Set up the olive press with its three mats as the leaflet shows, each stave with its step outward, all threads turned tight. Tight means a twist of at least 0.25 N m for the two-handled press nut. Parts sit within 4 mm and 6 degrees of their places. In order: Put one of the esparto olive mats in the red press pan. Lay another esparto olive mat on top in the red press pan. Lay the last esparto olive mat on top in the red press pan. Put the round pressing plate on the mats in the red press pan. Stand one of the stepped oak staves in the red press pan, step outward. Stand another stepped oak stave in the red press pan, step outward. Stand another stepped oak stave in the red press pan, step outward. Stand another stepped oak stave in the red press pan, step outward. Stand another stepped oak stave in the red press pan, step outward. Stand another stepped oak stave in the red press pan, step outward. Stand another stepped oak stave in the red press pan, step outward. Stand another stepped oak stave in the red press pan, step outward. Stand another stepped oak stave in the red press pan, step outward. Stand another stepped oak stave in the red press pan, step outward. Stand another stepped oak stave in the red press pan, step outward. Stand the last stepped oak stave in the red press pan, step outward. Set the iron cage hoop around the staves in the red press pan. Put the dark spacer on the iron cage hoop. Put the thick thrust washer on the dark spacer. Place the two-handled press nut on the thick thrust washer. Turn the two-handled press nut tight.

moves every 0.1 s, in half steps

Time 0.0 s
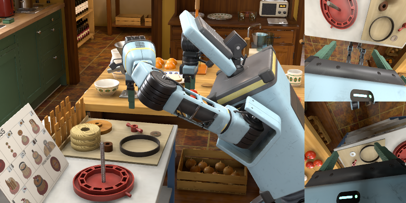C521 R542673716500600500474500403110e566632787 L487660659500600500525500597110e506622585

hold
R500494500e490512500 L500494500e494508502
R500482500e474528498 L500480500e484518504
R500466500e464528492 L500464500500500502500e480514508
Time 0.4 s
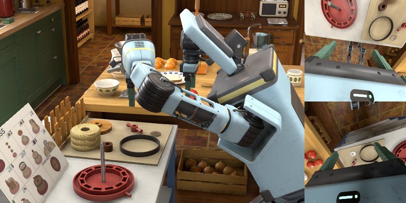C521 R542670716500600500474500403110e564634787 L487657659499600501525500597110e504623586

R500452498500500502500e466516488 L500450500e484502512
R502442498e470504482 L502442500e490492516
R502450500e478498484 L502450500e494486512
R500456500e484492486 L500456498e498480508
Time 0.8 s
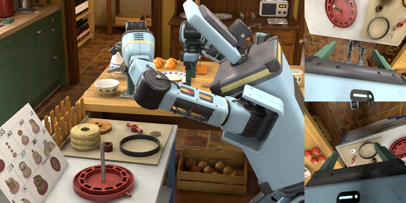C521 R542658716499600500474500403110e558636784 L487646659499600501524500597110e502622588

R500456500e488486486 L500456500e500476508
R500458500e496478490 L500458500e500476510
R500462500e504468494 L500462500e502476508
R498472500e510470498 L498474500e502484508
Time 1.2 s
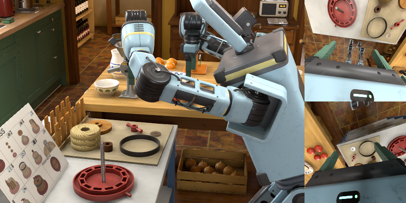C521 R542650716499600500474500403110e557631782 L487637659499600501524500597110e502617590

R498490500500500498500e510484500 L496494500e500496504
R498500500 L498502502500500498500
hold
hold
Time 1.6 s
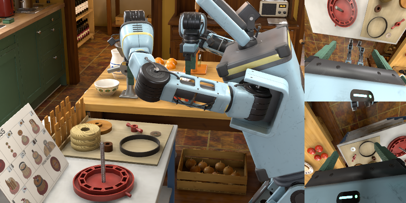C521 R541650716500600500474500403110e558630782 L487638659500600500524500597110e502617591

hold
hold
B503502505
B511506518
